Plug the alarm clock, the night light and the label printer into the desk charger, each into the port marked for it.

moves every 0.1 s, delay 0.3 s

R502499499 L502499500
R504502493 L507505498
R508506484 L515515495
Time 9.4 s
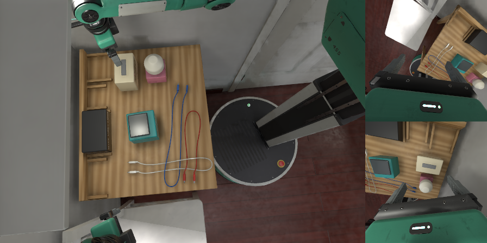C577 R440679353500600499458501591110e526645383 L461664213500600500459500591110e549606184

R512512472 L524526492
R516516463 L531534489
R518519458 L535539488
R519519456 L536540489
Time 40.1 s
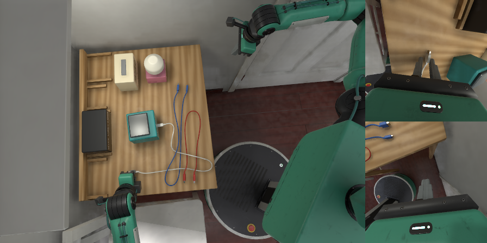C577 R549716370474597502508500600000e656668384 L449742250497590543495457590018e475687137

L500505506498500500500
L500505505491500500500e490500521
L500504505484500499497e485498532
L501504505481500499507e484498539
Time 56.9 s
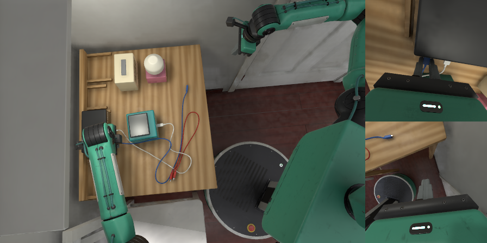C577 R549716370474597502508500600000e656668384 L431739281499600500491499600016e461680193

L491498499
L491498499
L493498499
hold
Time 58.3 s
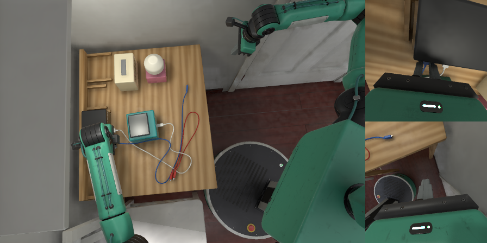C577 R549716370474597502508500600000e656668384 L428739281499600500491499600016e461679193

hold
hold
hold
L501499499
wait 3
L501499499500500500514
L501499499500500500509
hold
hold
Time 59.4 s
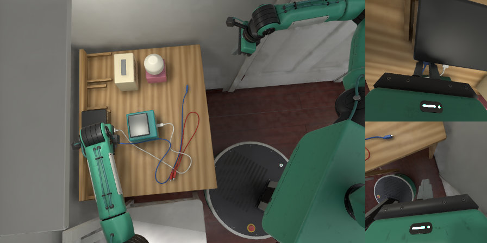C577 R549716370474597502508500600000e656668384 L428739281499600500491499600016e461679194

hold
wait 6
R490497498500501499540 L505487499500501500500
R477496496500503498540 L510475498500502500500
R464495495500505497540 L513470496500508500500
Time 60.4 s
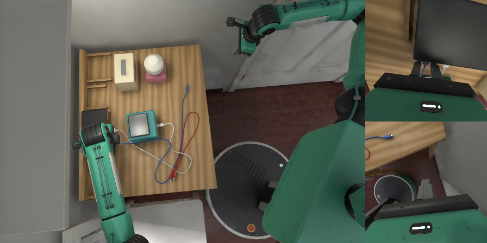C577 R549716370474597502508500600000e656668384 L429739281499600500491500600025e461679194

R457495495499507496540 L515473494500514500500
R453494494499508496540 L517474493500518499500
R453493493499508496540 L517475493500518499500
R453493493499507496531 L517474493500518500500
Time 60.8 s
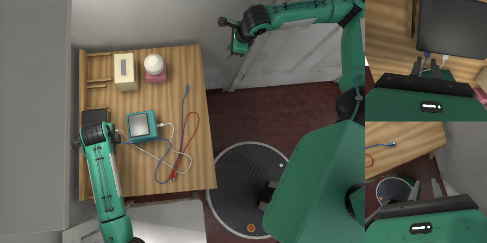C577 R540715369477597502512501599039e644676386 L432731281499600500496500600025e460676192

R453493494499507496500 L517475493500518500500e497485494
R452493494500508496500 L516476493500518500500e498488494
R452494493500508496500e443492492 L514477494500517500500e498490497
R452494494499507496500e446483492 L512482494499513500500
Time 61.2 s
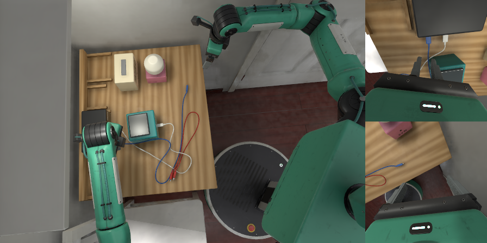C577 R520712367484599502523502597110e617685386 L439720278499600501523500597025e459672187

R453493495499507496500e448485488 L509487496499509500500
R453493494499507497500e449480486 L505493498500505499500
R453494494499507497500e450480483
R454493495499508497500e451485478
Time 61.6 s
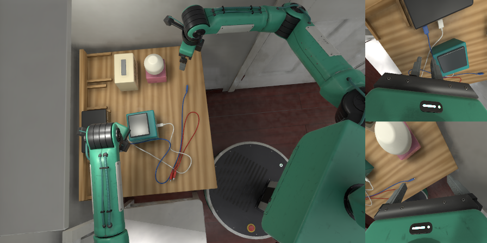C577 R499710364491600502534501594110e592683382 L445711276499600501545500589025e458667184

R457494495499507497500e453487475 L501499499
R467495496500505498500
R478497497500504499500
R489498499
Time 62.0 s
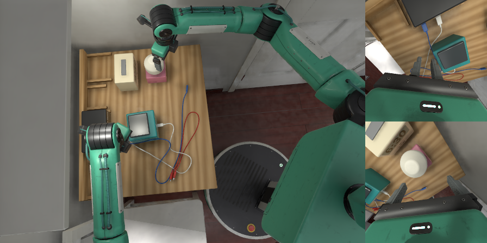C577 R479707361497600501544501590110e571676375 L446710276500600500549500587025e458666184

hold
hold
hold
hold
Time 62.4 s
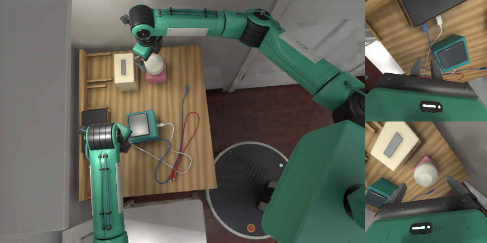C577 R468706360500600500550500587110e560672368 L446709275500600501549500587025e458666184

hold
hold
L502499500
L502499501
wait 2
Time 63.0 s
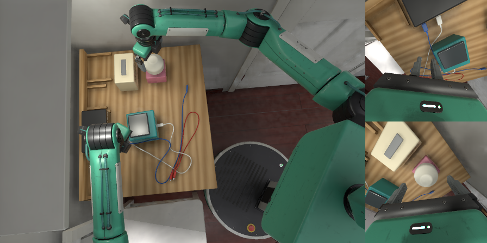C577 R468706360500600500550500587110e560672368 L446709275500600501549500587025e458666184

hold
R501510499
R501522499
R502529500
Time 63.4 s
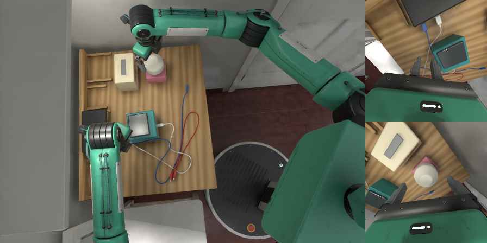C577 R468706360500600500550500587110e560672368 L446709276500600500549500587025e458666184

R501528500500500500486
R502526499
R501522499
R502513499
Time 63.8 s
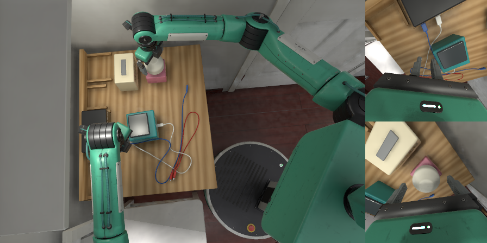C577 R468716360500600500550500587110e561676367 L446709276500600501549500587025e458666184

hold
R501499500
R501499500500500500472
hold
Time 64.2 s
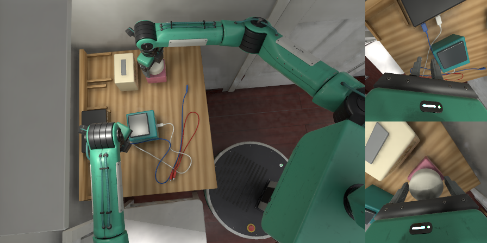C577 R468724360500600500550500587096e562681367 L446709276500600500549500587025e458666184

hold
hold
hold
hold
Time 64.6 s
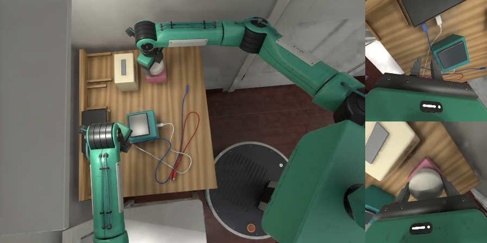C577 R468724360500600500549500587079e562681367 L446709276500600501549500587025e458666184

hold
R504495500
R508492500
R511492500
R514494500
R516495500
R515496500
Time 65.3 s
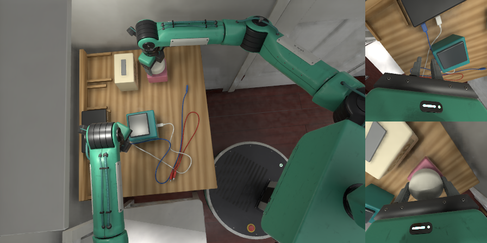C577 R470723360500600500550500587079e563681368 L446710276500600500549500587025e458666184

R514497500
R512499500
R507500500
R503502499e500499500
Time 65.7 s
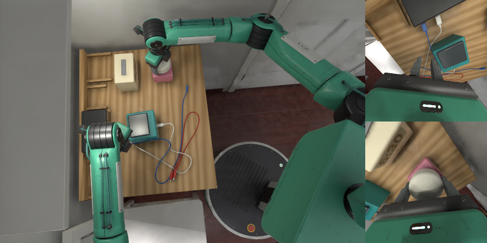C577 R476722361500600500550500587079e568682371 L446709276500600500549500587025e458666184

R501501499
hold
hold
hold
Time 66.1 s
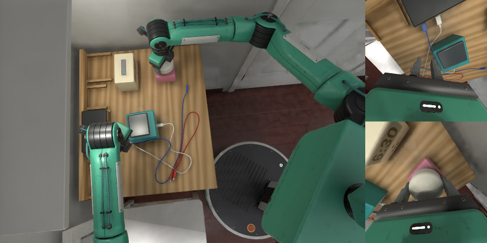C577 R479724361500600500550500587079e571682373 L446709276500600500549500587025e458666184

hold
R501498499
R501499499
hold
R501499500
hold
hold
R501497499
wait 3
R501499499500500500520
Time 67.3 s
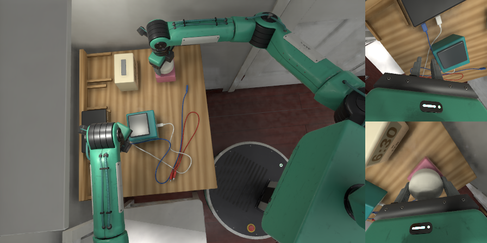C577 R479724361500600500550500587079e571682373 L446709276500600500549500587025e458666184

hold
hold
hold
hold
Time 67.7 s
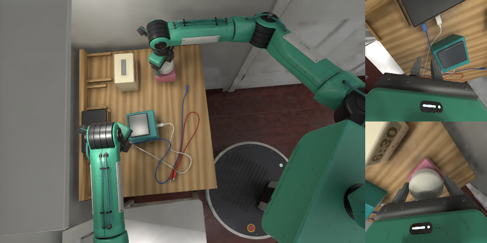C577 R479724361500600500550500587099e571682373 L446709276500600500549500587025e458666184

hold
R511499494
R522498488
R533497482499503501500
R537496477498508503500
R535499478497517507500
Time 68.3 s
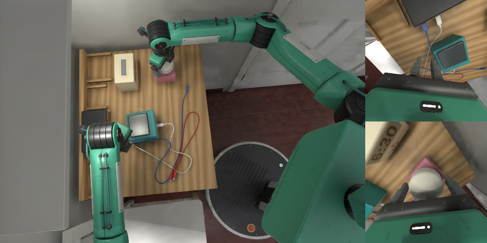C577 R480724360500600500550500587099e572683373 L446710276500600501549500587025e458666184

R529502481495526510460
R523504484493530511460e535515506
R520505486493531511460e534513505
R519505487494531511460
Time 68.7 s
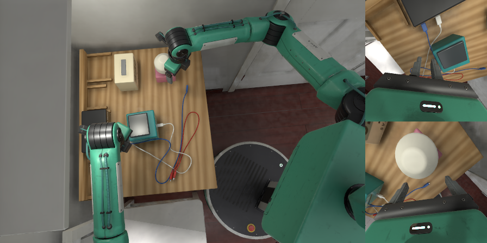C577 R494723352494600499560504580099e585688378 L446709276500600501549500587025e458666184

R518505488494529511460
R513506491495525510476
R508509494496522508500
R503512497496519507500
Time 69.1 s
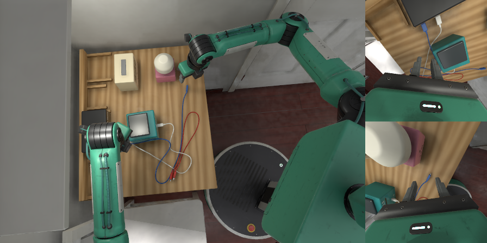C577 R503725346477597496587523544039e601694381 L446710276500600500549500587025e458666184

R501513499496517506500
R501512500497514505500
R500511500498512505500
R500506500499507503500
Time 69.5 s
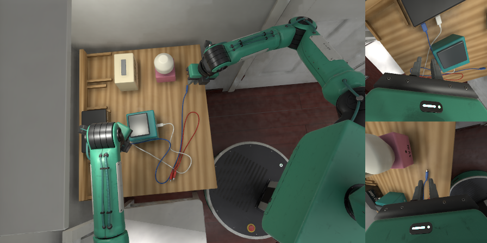C577 R507729344463593499592536512015e611699380 L446709276500600501549500587025e458666184

R500502499500503501500
R500499499
hold
hold
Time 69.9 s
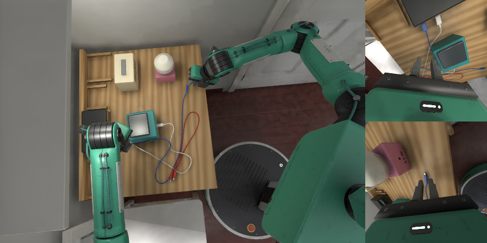C577 R507734344458591503591542494015e614703378 L446709276500600500549500587025e458666184

R500500499
R499502498
R499504498500501500500
R499504498
R499504498500501500500
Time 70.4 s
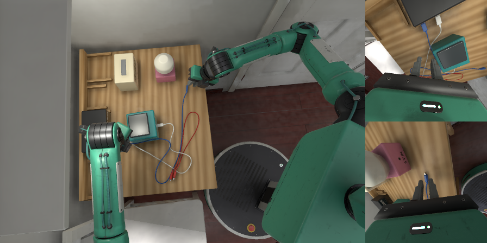C577 R506734344458591503590542494015e614703378 L446709276500600500549500587025e458666184

R499504497
R499504497500501500500
R498504498
R498504498500501500500
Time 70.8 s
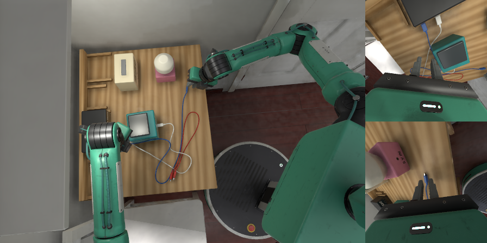C577 R506737343458591504590542492015e613704377 L446709276500600500549500587025e458666184

R498504498
R499504498
R499504498500501500500
R499504499
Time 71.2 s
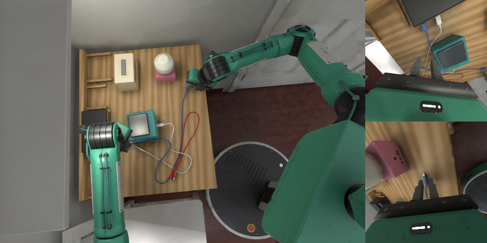C577 R505739342458591504590542491015e613706376 L446709276500600500549500587025e458666184

R498504499
R498504499
R499505499
R499505499
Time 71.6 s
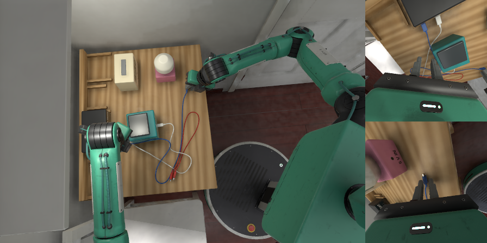C577 R504741342458591504590542490015e612707376 L446709276500600500549500587025e458666184

R501499499
hold
hold
hold
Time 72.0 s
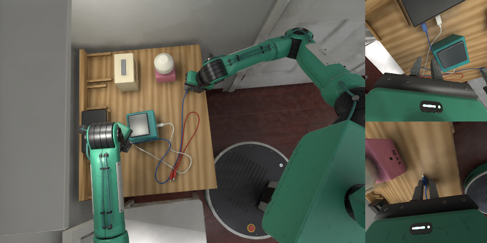C577 R503742342458591505590542490015e612708375 L446709276500600501549500587025e458666184

hold
hold
hold
R501501499
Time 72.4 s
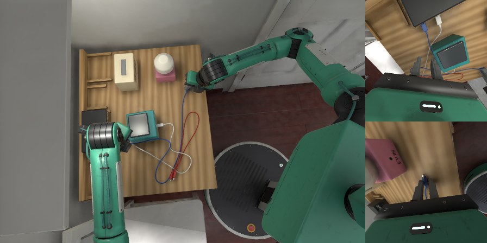C577 R503742342458591504590542490015e612708375 L446709276500600500549500587025e458666184

R500502498501501501500
R498502499
R496502499500500500500
R495503499
R495503499500500498500
R496503500499500491500
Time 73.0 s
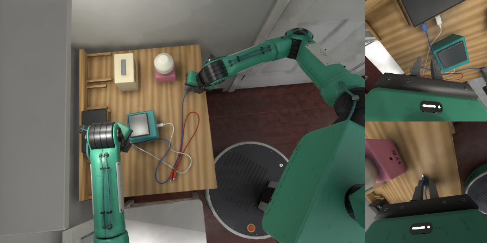C577 R503742342457590506590543490015e612708375 L446709276500600501549500587025e458666184

R495503500498500485496
R495504500497500482500
R497505500498500481500
R499505500498500480500
